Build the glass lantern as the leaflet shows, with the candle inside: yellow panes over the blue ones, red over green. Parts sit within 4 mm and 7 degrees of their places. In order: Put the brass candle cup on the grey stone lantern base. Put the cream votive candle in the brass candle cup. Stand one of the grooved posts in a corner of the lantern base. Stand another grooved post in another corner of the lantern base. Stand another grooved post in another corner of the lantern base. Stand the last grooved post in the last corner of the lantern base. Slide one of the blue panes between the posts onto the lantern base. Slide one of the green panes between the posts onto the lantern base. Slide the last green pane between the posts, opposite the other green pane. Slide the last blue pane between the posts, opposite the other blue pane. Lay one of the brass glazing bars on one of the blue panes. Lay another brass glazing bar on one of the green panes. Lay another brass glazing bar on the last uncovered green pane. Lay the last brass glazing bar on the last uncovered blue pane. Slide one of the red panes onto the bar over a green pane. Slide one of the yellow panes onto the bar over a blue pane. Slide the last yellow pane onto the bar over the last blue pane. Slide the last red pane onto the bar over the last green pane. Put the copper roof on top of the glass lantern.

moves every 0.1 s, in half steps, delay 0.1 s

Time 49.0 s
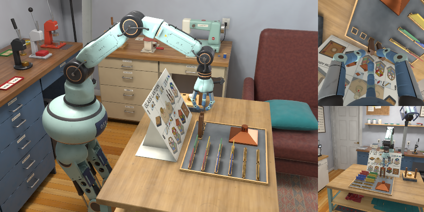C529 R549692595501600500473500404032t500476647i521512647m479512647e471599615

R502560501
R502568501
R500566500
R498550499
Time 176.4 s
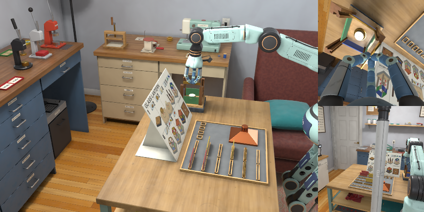C529 R544687658497600501480500402000t500490647i504505645m493505644e631623636

R500512500
R500512500
R500512500
hold
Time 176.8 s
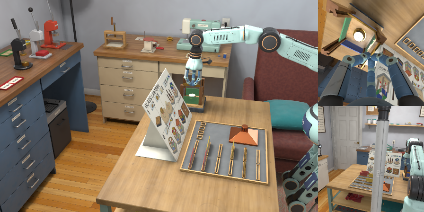C529 R544690658497600501481500402000t500490647i504505645m493505644e631623637

R500502500
hold
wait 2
R500508500498498499500
R500520500
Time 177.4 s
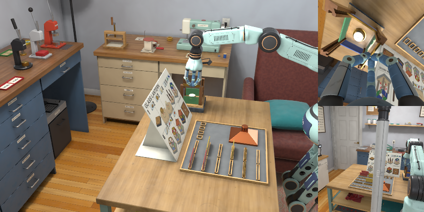C529 R544690658497600501481500402000t500490647i504505645m493505644e630624637

R500538500
R500550500
R498552499
R500544500
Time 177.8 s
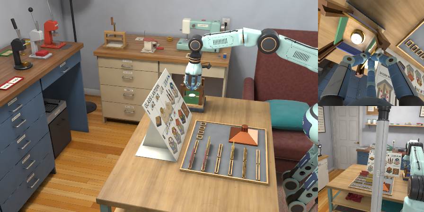C529 R544699658497600500481499402000t500490647i504505645m493505644e629627637

R500532500
R500518500
R500508500
R500502500
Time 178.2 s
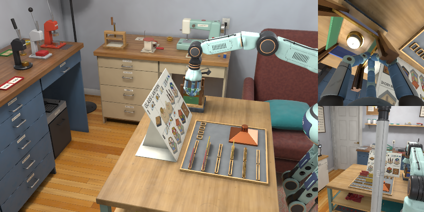C529 R544705658497600500481500402000t500490647i504505645m493505644e629628637

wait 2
Rt500507496i493495495m506496496
Rt500499500i499500500m501500500
Rt500498500i502501500m498501500
Rt500496500i504502500m497502500
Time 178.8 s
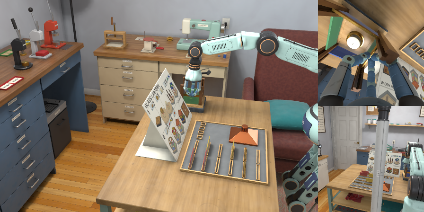C529 R544705658497600500481500402003t500489647i505506646m492506645e629628637

Rt500497500m498501500
Rt500497500m499500500
R500500500i504501501
Ri504501501m498500501
